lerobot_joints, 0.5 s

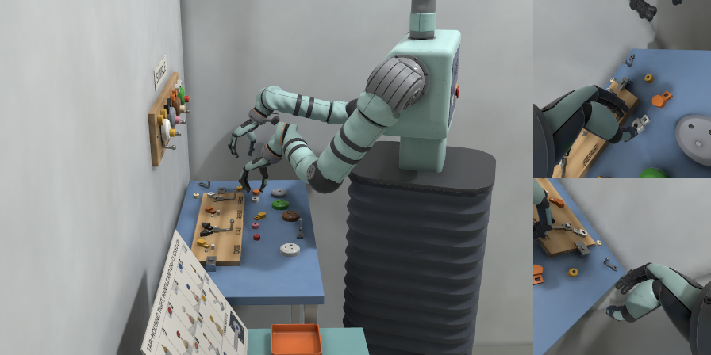R joints 34 20 -13 78 58 -81 10, 565 -180 934, 0 0 -100, 86 50 0, 31, tips 12 17 104, 20 61 105, 5 61 105. L joints 33 -1 -45 79 19 -99 94, 467 -24 884, 1 1 -100, -99 -17 -1, 27, tips 13 -19 104, 20 -59 105, 6 -59 105. Torso joints 371. Base. Camera -176 1676 1639, 31 -88 -37, -94 -33 -1
{"right_j1.pos": 33.6, "right_j2.pos": 19.6, "right_j3.pos": -13.0, "right_j4.pos": 77.8, "right_j5.pos": 57.5, "right_j6.pos": -80.6, "right_j7.pos": 10.3, "right_grip.pos": 38, "right_thumb_x.pos": 12.3, "right_thumb_y.pos": 17.4, "right_thumb_z.pos": 104.1, "right_index_x.pos": 19.8, "right_index_y.pos": 60.9, "right_index_z.pos": 105.4, "right_middle_x.pos": 5.4, "right_middle_y.pos": 61.1, "right_middle_z.pos": 105.2, "left_j1.pos": 32.6, "left_j2.pos": -0.9, "left_j3.pos": -44.7, "left_j4.pos": 78.7, "left_j5.pos": 18.5, "left_j6.pos": -98.7, "left_j7.pos": 93.7, "left_grip.pos": 34, "left_thumb_x.pos": 12.8, "left_thumb_y.pos": -19.5, "left_thumb_z.pos": 104.4, "left_index_x.pos": 20.1, "left_index_y.pos": -59.3, "left_index_z.pos": 105.3, "left_middle_x.pos": 5.5, "left_middle_y.pos": -58.9, "left_middle_z.pos": 105.0, "t1.pos": 371.5, "forward.pos": 0.0, "left.pos": 0.0, "turn_left.pos": 0.0}

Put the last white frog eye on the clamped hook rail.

{"right_j1.pos": 33.7, "right_j2.pos": 19.6, "right_j3.pos": -13.0, "right_j4.pos": 77.6, "right_j5.pos": 57.5, "right_j6.pos": -80.5, "right_j7.pos": 10.2, "right_grip.pos": 38, "right_thumb_x.pos": 12.3, "right_thumb_y.pos": 16.9, "right_thumb_z.pos": 104.5, "right_index_x.pos": 19.8, "right_index_y.pos": 61.1, "right_index_z.pos": 105.4, "right_middle_x.pos": 5.4, "right_middle_y.pos": 61.4, "right_middle_z.pos": 105.2, "left_j1.pos": 32.7, "left_j2.pos": -0.7, "left_j3.pos": -47.0, "left_j4.pos": 73.2, "left_j5.pos": 15.9, "left_j6.pos": -92.3, "left_j7.pos": 94.3, "left_grip.pos": 33, "left_thumb_x.pos": 12.6, "left_thumb_y.pos": -20.1, "left_thumb_z.pos": 104.7, "left_index_x.pos": 20.1, "left_index_y.pos": -59.3, "left_index_z.pos": 104.6, "left_middle_x.pos": 5.5, "left_middle_y.pos": -58.9, "left_middle_z.pos": 105.0, "t1.pos": 371.5, "forward.pos": 0.0, "left.pos": -0.1, "turn_left.pos": 0.0}
